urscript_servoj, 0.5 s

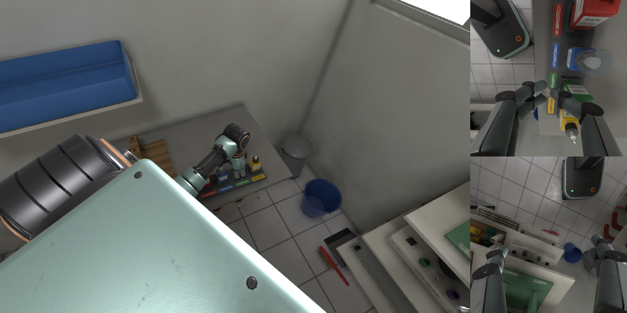R joints -6 77 124 76 -92 -57, 375 -404 368, 0 0 -100, 0 100 0, 126, tips 0 -75 146, 12 74 147, -12 74 147. L joints 4 14 94 16 -98 -118, 434 312 142, -2 -3 -100, 49 87 -3, 4, tips 0 11 144, 12 -11 146, -12 -10 146. Torso joints 925. Base. Head 40 55. Camera 108 45 875, 44 37 -82, 64 -77 0
servoj([-0.1074, 1.3462, 2.1600, 1.3251, -1.6052, -0.9981]) # right
rq_move(0) # right
set_thumb([0.000, -0.075, 0.146]) # right
set_index([0.012, 0.074, 0.147]) # right
set_middle([-0.012, 0.074, 0.147]) # right
servoj([0.0650, 0.2472, 1.6330, 0.2767, -1.7139, -2.0662]) # left
rq_move(247) # left
set_thumb([0.000, 0.011, 0.144]) # left
set_index([0.012, -0.011, 0.146]) # left
set_middle([-0.012, -0.010, 0.146]) # left
set_torso([0.925])
set_base([0.000, 0.000, 0.0000])
set_head([0.6962, 0.9613])

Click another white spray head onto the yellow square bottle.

servoj([-0.1120, 1.3547, 2.1629, 1.3298, -1.5968, -0.9942]) # right
servoj([0.4943, 0.1573, 1.1560, 0.1755, -1.6761, -2.2868]) # left
rq_move(255) # left
set_thumb([0.000, 0.002, 0.140]) # left
set_index([0.012, -0.005, 0.143]) # left
set_middle([-0.012, -0.003, 0.143]) # left
set_base([0.000, 0.000, -0.0002])
set_head([0.6938, 0.9614])
